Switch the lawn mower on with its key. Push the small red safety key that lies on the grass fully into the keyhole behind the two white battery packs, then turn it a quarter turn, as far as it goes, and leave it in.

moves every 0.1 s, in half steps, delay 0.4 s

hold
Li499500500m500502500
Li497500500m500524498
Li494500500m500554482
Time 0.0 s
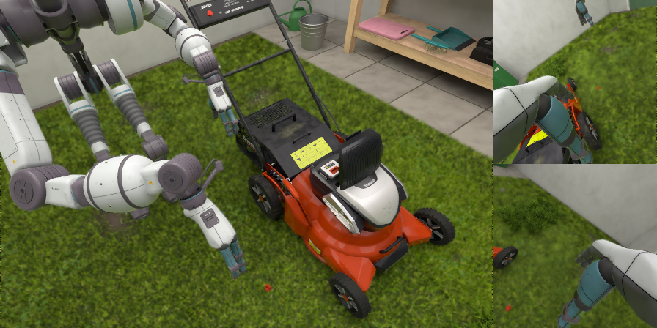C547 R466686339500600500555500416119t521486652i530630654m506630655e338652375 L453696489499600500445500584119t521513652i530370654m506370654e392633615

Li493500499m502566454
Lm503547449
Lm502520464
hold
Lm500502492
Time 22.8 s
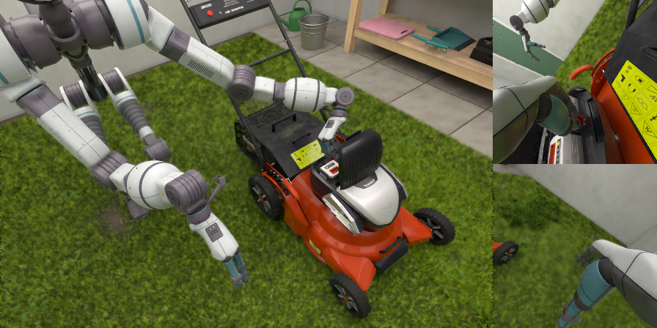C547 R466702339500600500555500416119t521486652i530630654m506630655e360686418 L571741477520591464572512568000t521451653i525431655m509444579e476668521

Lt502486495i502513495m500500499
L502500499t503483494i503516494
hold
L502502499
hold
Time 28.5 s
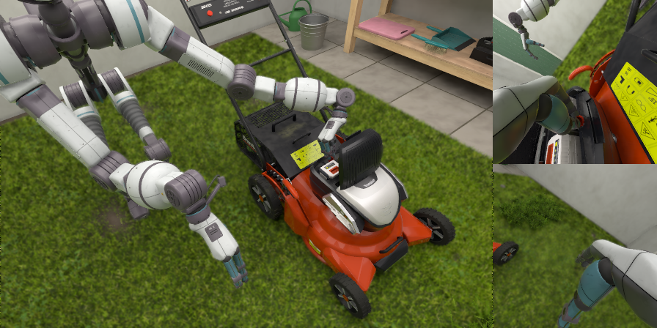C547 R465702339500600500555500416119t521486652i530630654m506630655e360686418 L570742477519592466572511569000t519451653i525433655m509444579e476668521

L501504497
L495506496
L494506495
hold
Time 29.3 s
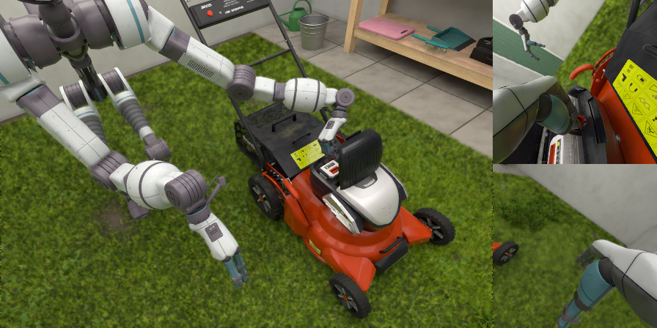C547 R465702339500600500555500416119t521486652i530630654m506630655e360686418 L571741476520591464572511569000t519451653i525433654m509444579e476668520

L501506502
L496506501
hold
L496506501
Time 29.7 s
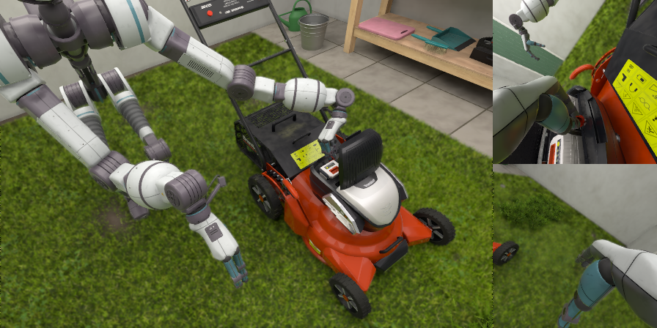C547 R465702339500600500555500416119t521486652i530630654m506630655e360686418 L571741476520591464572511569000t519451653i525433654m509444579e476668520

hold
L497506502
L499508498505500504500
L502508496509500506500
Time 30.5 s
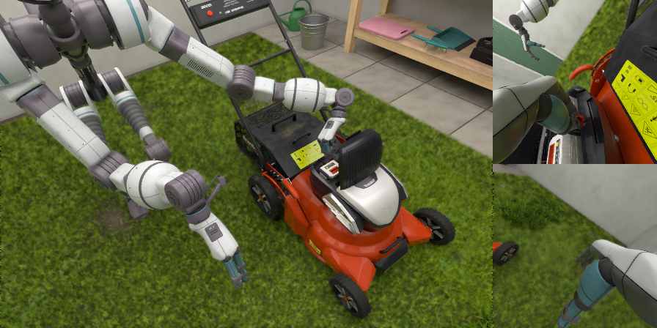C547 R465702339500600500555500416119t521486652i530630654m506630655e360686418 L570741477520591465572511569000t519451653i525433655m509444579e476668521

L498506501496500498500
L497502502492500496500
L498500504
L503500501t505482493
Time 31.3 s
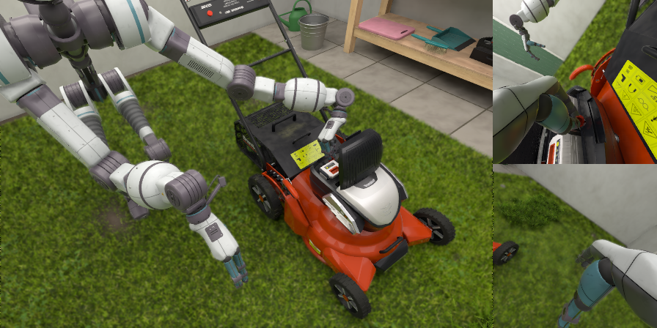C547 R466702339500600500555500416119t521486652i530630654m506630655e360686418 L570741477520591464572512569000t519451653i525433655m509444579e476668521

L494504495
L494504495
L497504499
L502504503
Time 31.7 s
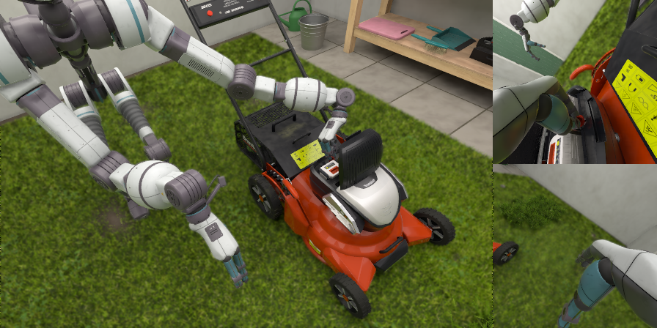C547 R465702339500600500555500416119t521486652i530630654m506630655e360686418 L571741477520591464572512569000t519451653i525433654m509444579e476668521

L505504504
L505504504
L501504502
L496504501
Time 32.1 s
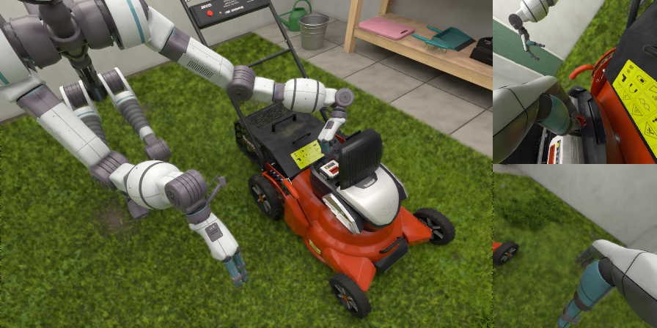C547 R466702339500600500555500416119t521486652i530630654m506630655e360686418 L570741476520591464572511569000t519452653i525434654m509444579e475669521

L496506501
L497504502
L497504502
hold
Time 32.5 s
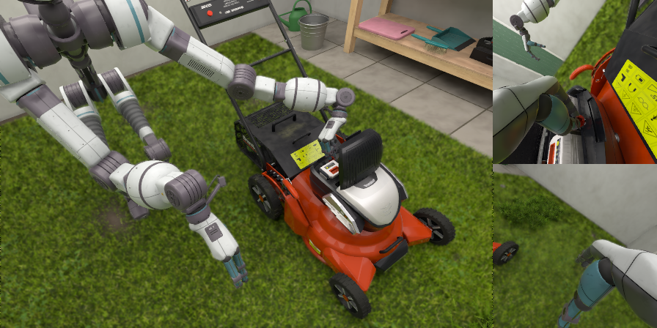C547 R465702339500600500555500416119t521486652i530630654m506630655e360686418 L571741477520591463572512568000t519452653i525433654m509444579e476668521

L499506498504500502500
L502508496508500504500
L502508496506500505500
hold
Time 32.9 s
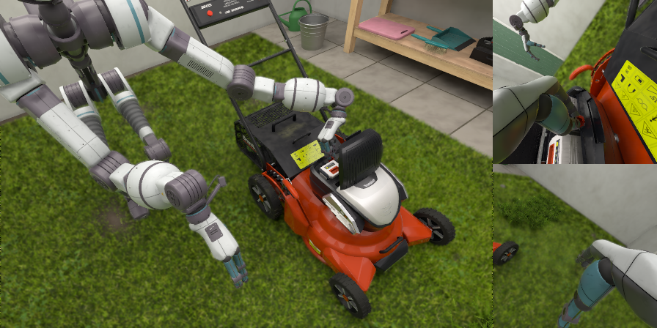C547 R465702339500600500555500416119t521486652i530630654m506630655e360686418 L570741477520591463572512569000t519452653i525433654m509444579e475669521

hold
hold
L499504498496500498500t505482494i502513495
L499500498494500495500t505484494i502512495
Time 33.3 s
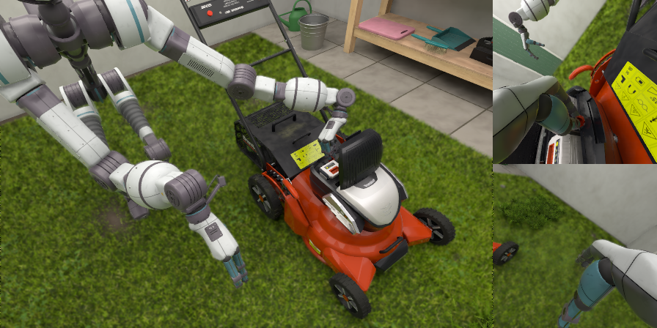C547 R465702339500600500555500416119t521486652i530630654m506630655e360686418 L570741477518592466572511569000t519452653i525433654m509444579e477667520

L500500500495500496500t505484495i502511496
Lt505485495i502510496
hold
L499500498t504486495
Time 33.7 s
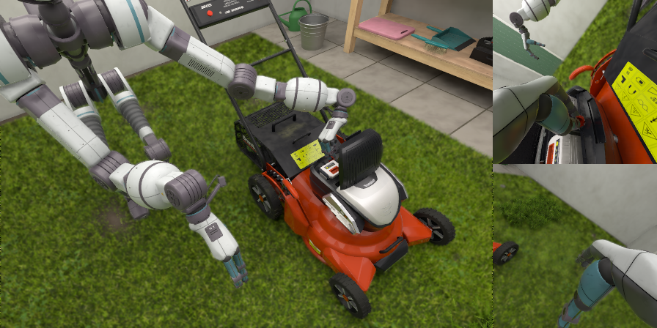C547 R465702339500600500555500416119t521486652i530630654m506630655e360686418 L570741477519592465572511569000t519452653i525433654m509444579e477667520

Li501510496
L497500499493492497500
L497500502488482494500i501509497
L496502505482482491500
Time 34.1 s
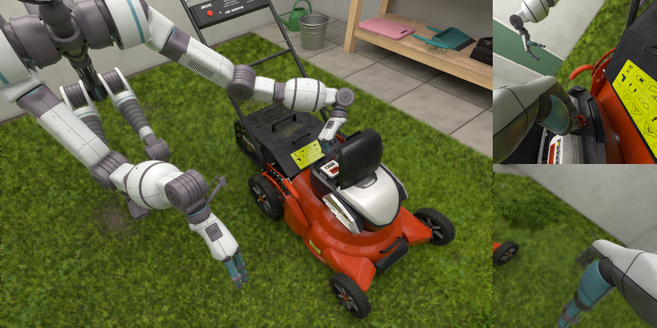C547 R466702339500600500555500416119t521486652i530630654m506630655e360686418 L570741476520591464572512569000t520452653i525433654m509444579e476668521

L496504505480486489500e457538505
L498506504488490494500
hold
L499506498497500499500
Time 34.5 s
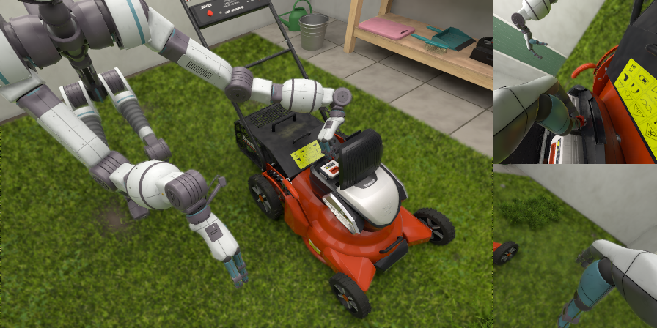C547 R466702339500600500555500416119t521486652i530630654m506630655e360686418 L570741476523590462569513571000t520452653i525433654m509444579e471673523

hold
L499506498500500500500
L500506500
L498508501
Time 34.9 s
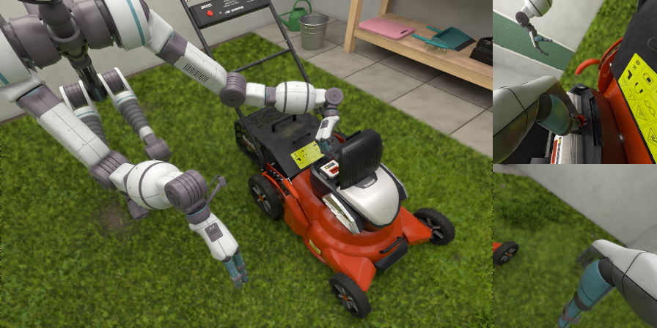C547 R465702339500600500555500416119t521486652i530630654m506630655e360686418 L570741477531584456563517576000t520451653i525432655m509444579e466678524

hold
L498508501
L498508501
L498508501503500501500
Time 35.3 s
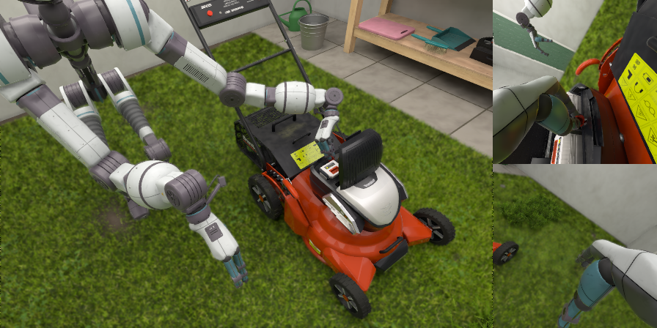C547 R465702339500600500555500416119t521486652i530630654m506630655e360686418 L570741477532584455563517576000t520451653i525432655m509444579e466678524

L499510498504500502500
hold
hold
L500504500501502502500
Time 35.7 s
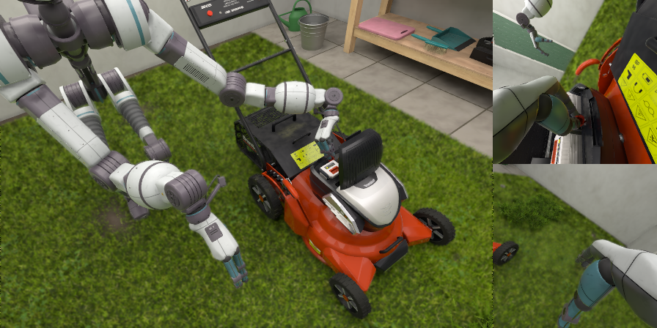C547 R465702339500600500555500416119t521486652i530630654m506630655e360686418 L570741477532583455563517576000t519451653i525432655m509444579e465678524

L502498499503506501500
L502498496503508501500
L502498496502510499500
L503500498
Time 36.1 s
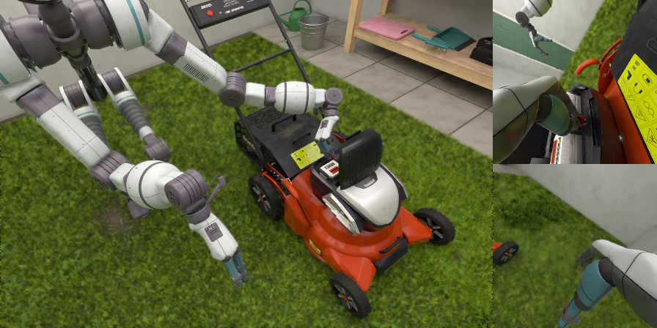C547 R465702339500600500555500416119t521486652i530630654m506630655e360686418 L570741477531584456563517576000t519451653i525432655m509444579e465678524

L503502501
L500504500
L499504498
L498504497
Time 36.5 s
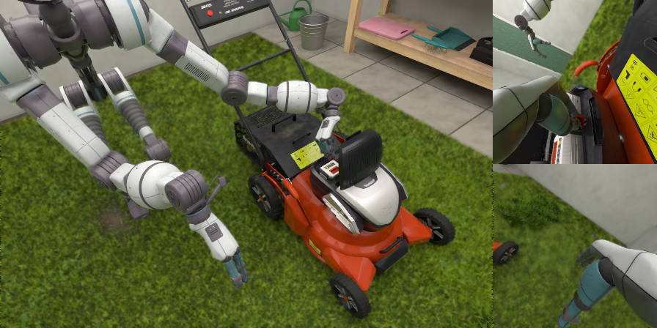C547 R466702339500600500555500416119t521486652i530630654m506630655e360686418 L570741477529585455567515573000t520451653i525432655m509444579e468676523

hold
L499504498
L500504500
hold
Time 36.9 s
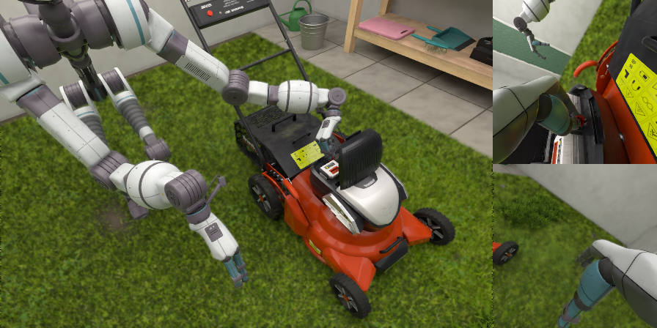C547 R465702339500600500555500416119t521486652i530630654m506630655e360686418 L570741477529585455567515572000t520451653i525432655m509444579e469675523

L498504501t504487496i502510496
L497506502
hold
L497506502
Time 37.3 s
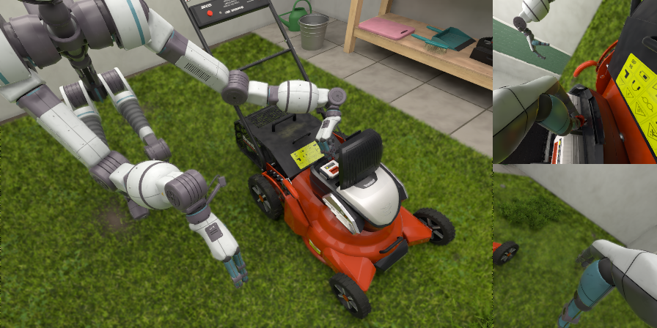C547 R465702339500600500555500416119t521486652i530630654m506630655e360686418 L570741477529585455567515572000t520451653i525432655m509444579e469675523

L498506504
hold
L500508500
hold
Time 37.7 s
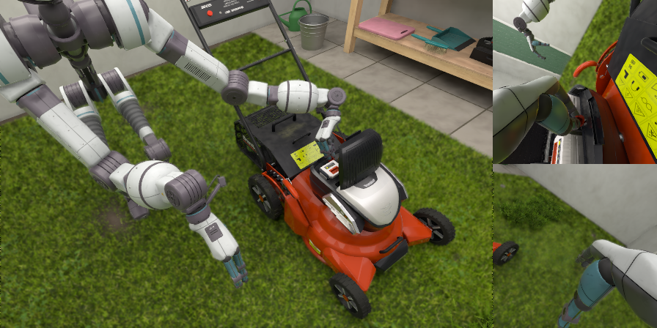C547 R465702339500600500555500416119t521486652i530630654m506630655e360686418 L570741477529584455567515572000t519451653i525432654m509444579e468675523

hold
L499504498
L501500497t504487496i502512496
L502498499
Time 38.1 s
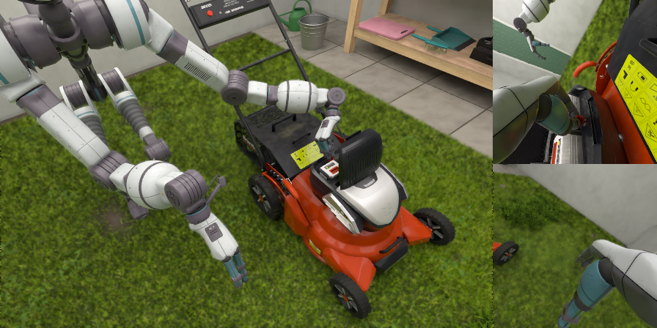C547 R465702339500600500555500416119t521486652i530630654m506630655e360686418 L570741477529584455567515572000t520451653i525432654m509444579e468675524

hold
L501500502
L503502501
L504502502
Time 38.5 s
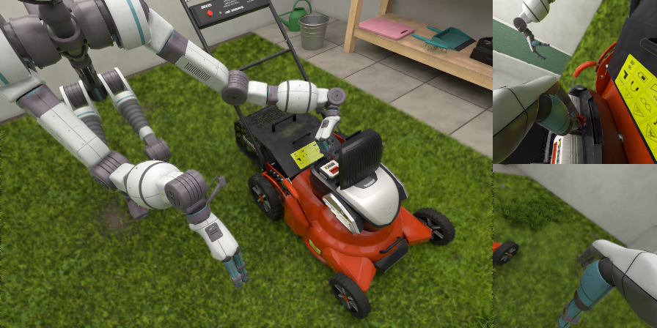C547 R465702339500600500555500416119t521486652i530630654m506630655e360686418 L570741477529584455567515572000t520451653i525432654m509444579e468676524

hold
L500500500
L497500499
L496500498
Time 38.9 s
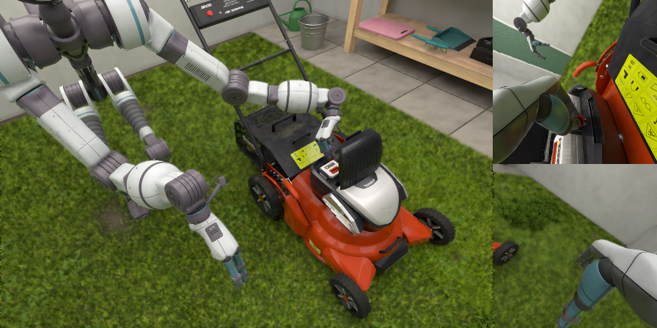C547 R466702339500600500555500416119t521486652i530630654m506630655e360686418 L570741477529585455567515572000t520451653i525432655m509444579e469675524

L495502496
hold
L496502498
L499500498
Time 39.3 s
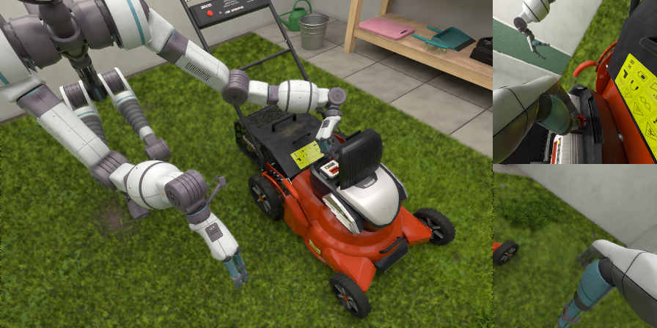C547 R466702339500600500555500416119t521486652i530630654m506630655e360686418 L570741477529585455567515572000t520451653i525432655m509444579e469675524

L503500501
hold
hold
hold
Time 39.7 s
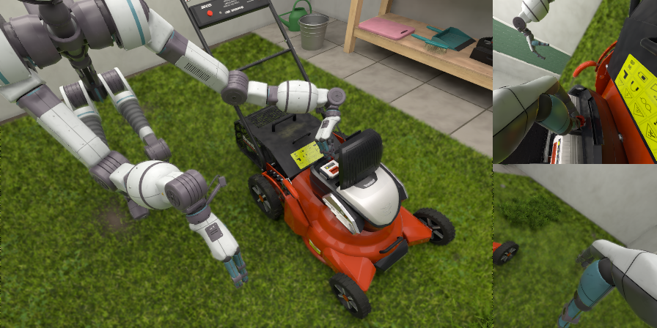C547 R466702339500600500555500416119t521486652i530630654m506630655e360686418 L570742477529585455567515572000t519452653i525433654m509444579e468676524

L498502501
hold
L498500504
hold
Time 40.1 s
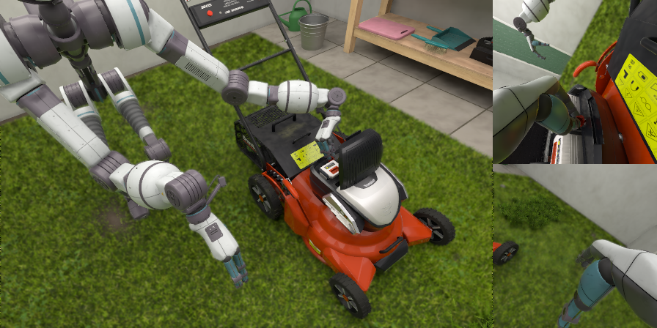C547 R466702339500600500555500416119t521486652i530630654m506630655e360686418 L570741477529585455567515572000t520451653i525433654m509444579e468675524

L498500501
L498500501
L498502501
hold
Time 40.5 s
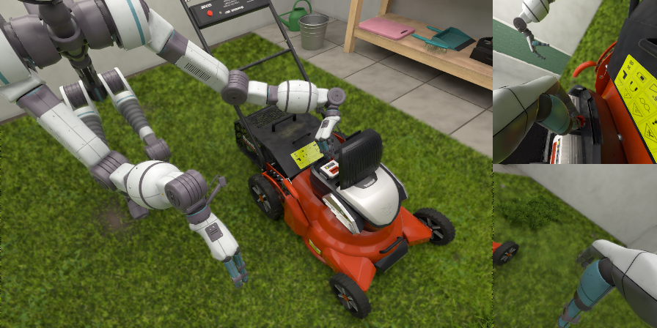C547 R466702339500600500555500416119t521486652i530630654m506630655e360686418 L570742478529585455567515572000t520451653i525433654m509444579e468676524

L500504500501500502500
L502504499504500502500
hold
hold
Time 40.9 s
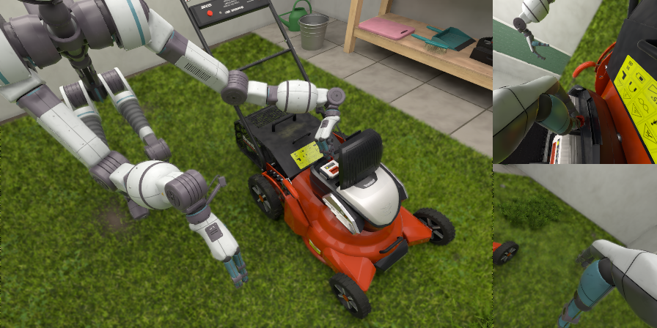C547 R466702339500600500555500416119t521486652i530630654m506630655e360686418 L569742478529585455567515572000t520451653i525433654m509444579e468676524

hold
L502500496509500506500
L506502491518500512500
L508504490519500514500
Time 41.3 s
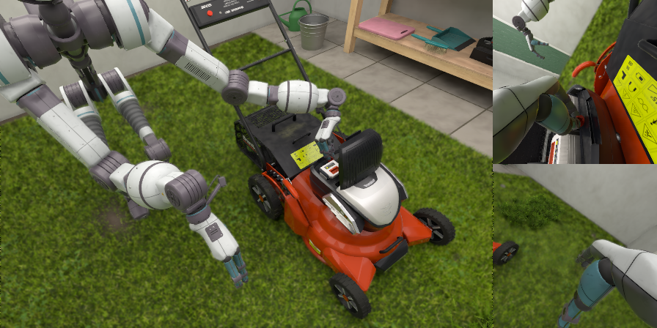C547 R466702339500600500555500416119t521486652i530630654m506630655e360686418 L570742478528586457567515573000t520451653i525433654m509444579e468675524

L509504492518500512500
L507504493514500510500
L504506495512500506500
L502506496508500504500
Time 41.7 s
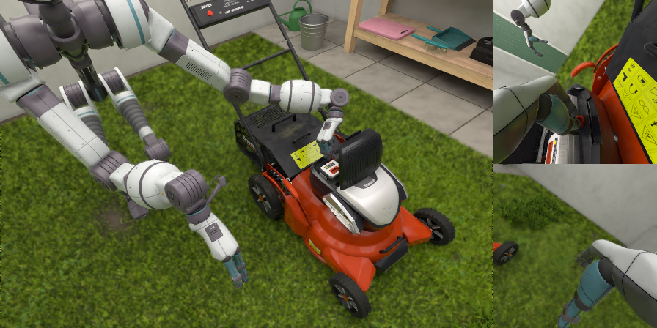C547 R466702339500600500555500416119t521486652i530630654m506630655e360686418 L570743477524590464567512574000t520451653i525433654m509444579e471673522

L502508499
L500508500501500502500
hold
hold
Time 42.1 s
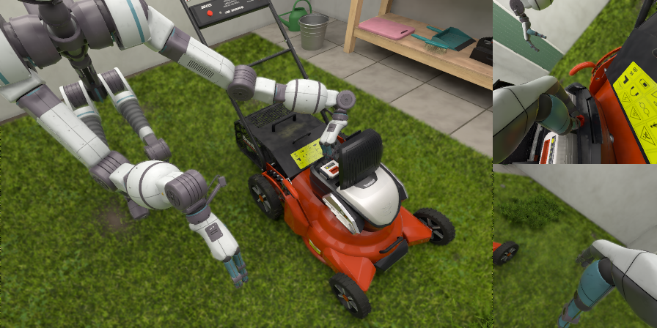C547 R465702339500600500555500416119t521486652i530630654m506630655e360686418 L571744476518595473566509575000t520451653i525433654m509444579e477668519

L500508500499500498500t504484494i502513495
L499510503496500498500
L500510500499500498500
L501508497503500501500
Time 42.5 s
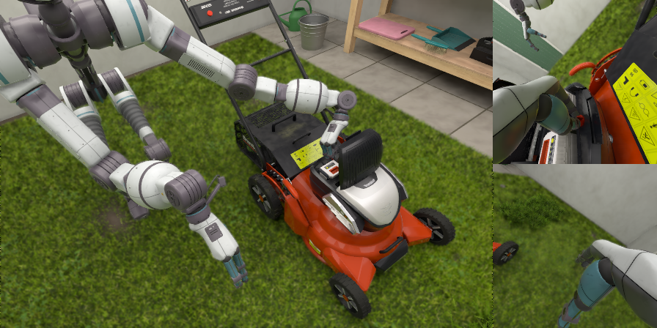C547 R465702339500600500555500416119t521486652i530630654m506630655e360686418 L571744476517595474566509575000t520451653i525433654m509444579e478667518

L501508497503494501500
L499508498503486501500
L499510498500476500500
L499510498500470500500
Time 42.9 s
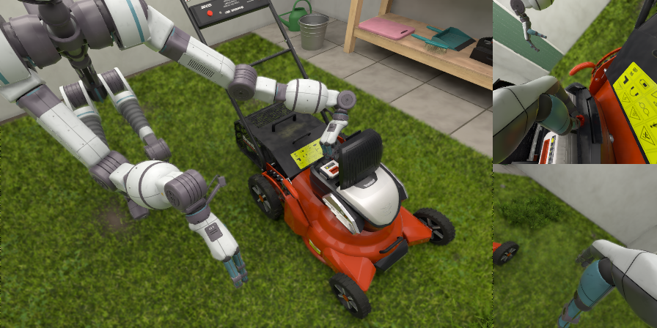C547 R465702339500600500555500416119t521486652i530630654m506630655e360686418 L571744476517595473566510575000t520451653i525432654m509444579e477667518

L499510498499468498500
L500510500501468497500
L500510500501466497500
L500510500500466500500
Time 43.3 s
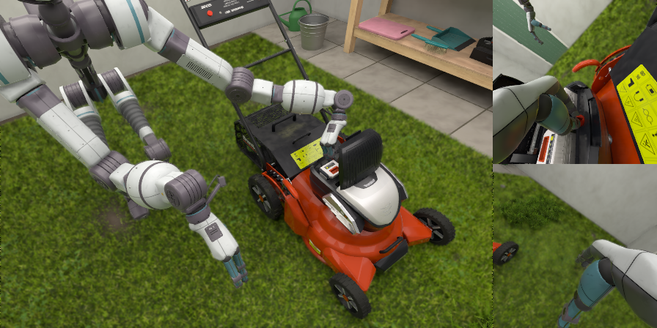C547 R465702339500600500555500416119t521486652i530630654m506630655e360686418 L571744476519595476556510582000t520451653i525433654m509444579e474671520

L500510500498474501500
L501510502497484499500
L501508502497492499500e487510492
hold
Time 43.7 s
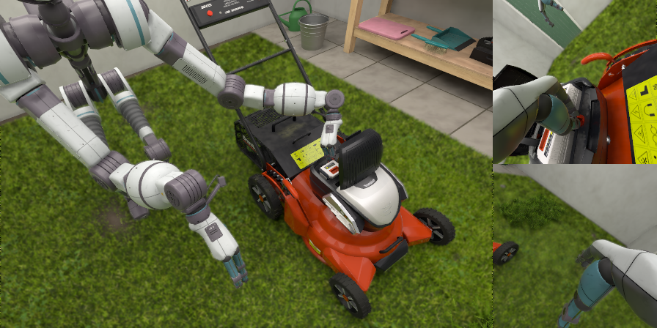C547 R465702339500600500555500416119t521486652i530630654m506630655e360686418 L571744476525595481535509593000t520451653i525433654m509444579e464679522

hold
hold
hold
Le498504487
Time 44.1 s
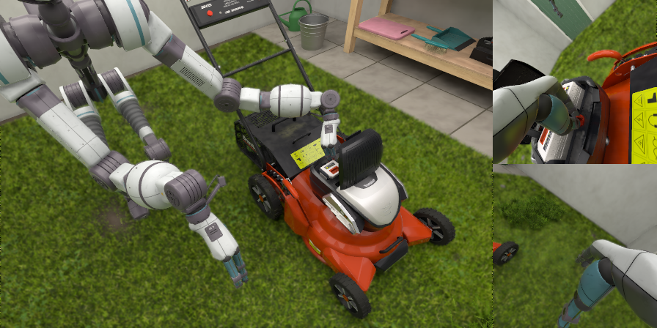C547 R465702339500600500555500416119t521486652i530630654m506630655e360686418 L571744476526595482525511596000t520451653i525432654m509444579e459683521

Le496506476
L500508500
hold
hold
L501508502498494501500
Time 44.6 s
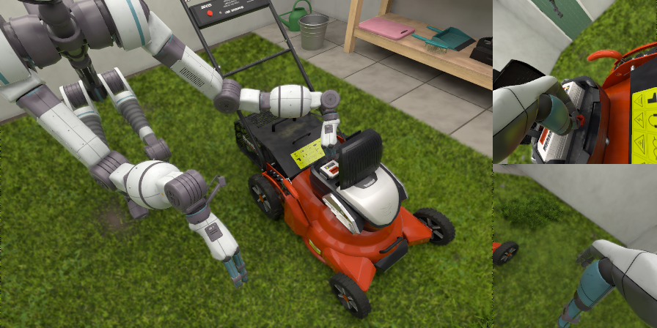C547 R465702339500600500555500416119t521486652i530630654m506630655e360686418 L571744476526595482525511596000t520451653i525433654m509444579e459683520

L501508502495488503500
L499508503489480505500
L499506503485472506500
L499506503483468507500
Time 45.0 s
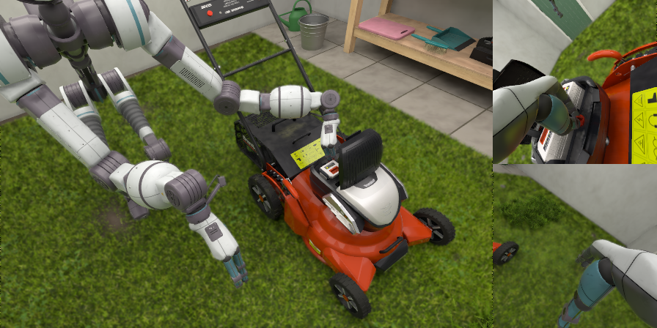C547 R465702339500600500555500416119t521486652i530630654m506630655e360686418 L571744476526595482524511596000t520451653i525432654m509444579e459684518

L500506500483468504500
L498506501482468503500e461526476
L498506501482468503500
L498504501487466502500t509483495
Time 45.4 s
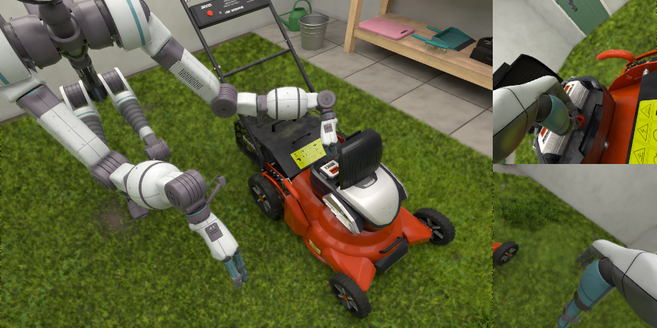C547 R465702339500600500555500416119t521486652i530630654m506630655e360686418 L571744476525594478508520598000t518451653i525433654m509444579e455687517

L499504498494466499500t507484495i501514495
L499504498497464499500
L498504501500464500500e447524459
L499504503500464500500
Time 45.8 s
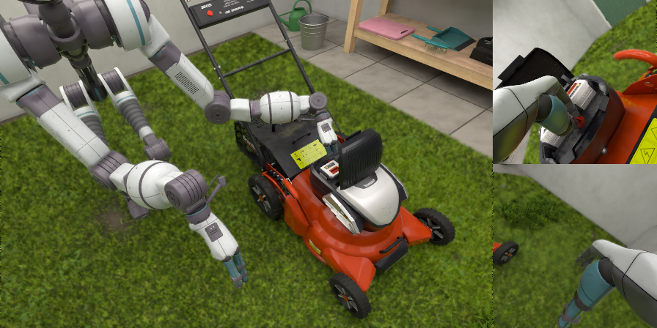C547 R465702339500600500555500416119t521486652i530630654m506630655e360686418 L571744476528592474485532594000t515451652i526433654m509444579e447692513

L499504503499462498500t511484495i502512495
L499504503499462498500
L499504503502462499500
L499504503502462499500e461506440
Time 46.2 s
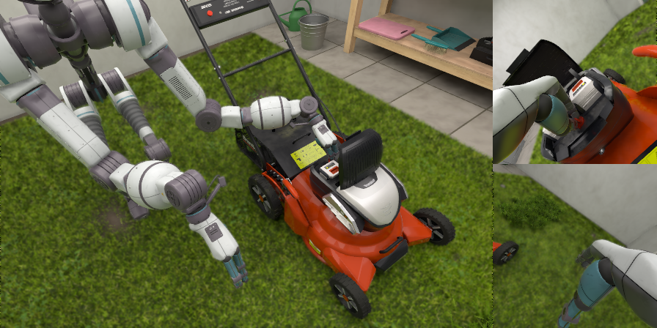C547 R465702339500600500555500416119t521486652i530630654m506630655e360686418 L571744476533592480462532587000t513451652i525434654m509444579e437697506

L499504503499464498500
L497504502499464498500
L498502504502462499500t513484495i501510496
L499504503503462501500
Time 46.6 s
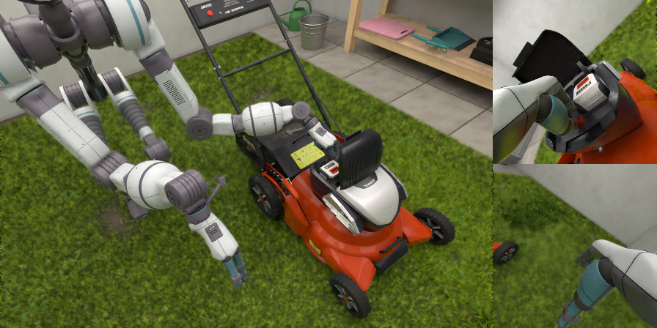C547 R465702339500600500555500416119t521486652i530630654m506630655e360686418 L571744476538592490440532573000t512451652i525435654m509444579e427700497

L499504503501462502500e478486426
L498504504500462500500t511484496i502511496e479486434
L498504504502462499500e481484440
L498504504502462499500e486480437
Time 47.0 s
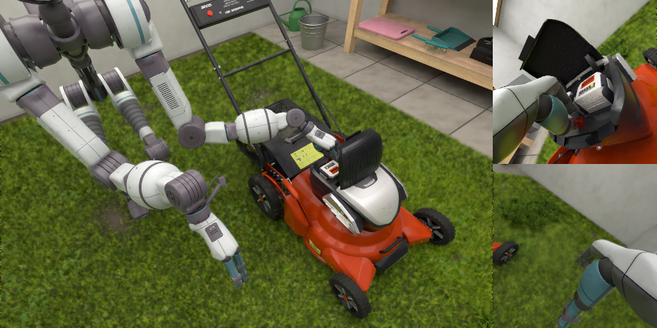C547 R465702339500600500555500416119t521486652i530630654m506630655e360686418 L571744475540592500424533555000t511451652i525435653m509444579e421700483

L499502503500462500500e493474430
L497504502501462502500e500466422
L497504502503464501500e504460422
L497504502503472501500
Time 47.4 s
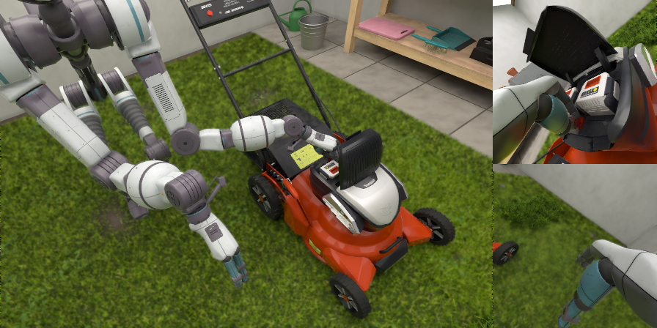C547 R465702339500600500555500416119t521486652i530630654m506630655e360686419 L571744475538592510412533533000t512451652i526435654m509444579e417697469

L497502502503482501500e505474458
L498502504500490500500
hold
hold
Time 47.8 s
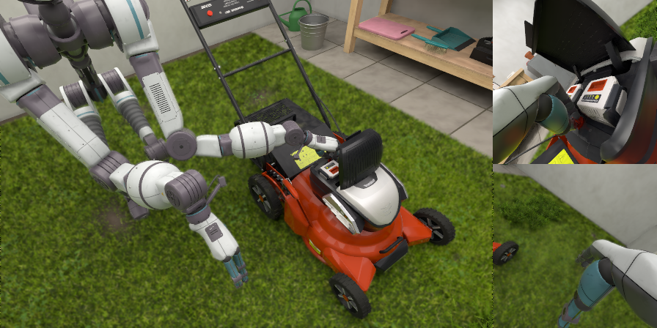C547 R466702339500600500555500416119t521486652i530630654m506630655e360686419 L571744476535592519406533510000t511450652i526435654m509444579e417690454

Lt509489497i501508497
L498500504t503496499i500503499e494508509
L498498504t500501500i500499500e493512515
L496498505e493512517
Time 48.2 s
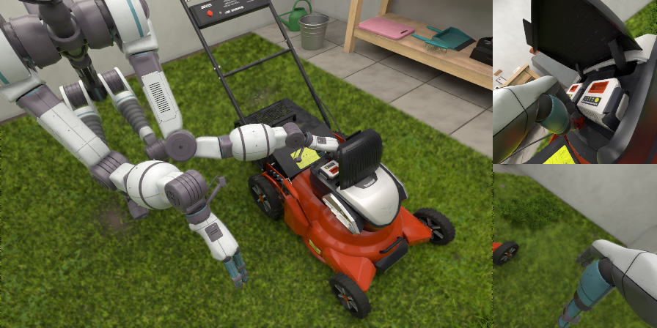C547 R465702339500600500555500416119t521486652i530630654m506630655e360686418 L571744476534592521406533504000t512450652i526435654m509444579e417687449

L497492507t500501500i500499500e493510517
L497484509t500502500e493512517
L495470513t500503500i499498500e490516524
L493456515t503507501i499494500m500501504e487522534
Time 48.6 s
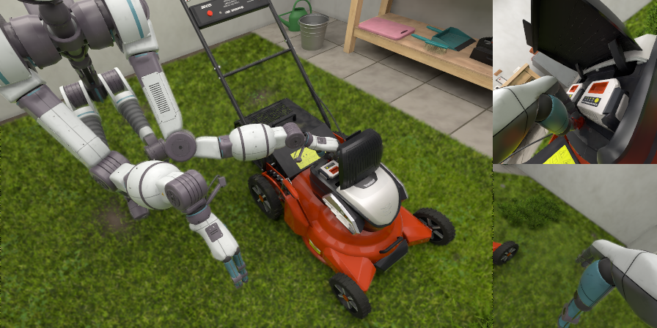C547 R466702339500600500555500416119t521486652i530630654m506630655e360686418 L571744475533592521406533504000t511451652i526434654m509444579e417688450

L491444518t506506501i498493500m500500507e484528547
L488438521t508504501i499495501m500501509e486532561
L486436522m500501507e489532571
L488440521t504500500m500499504e494530575
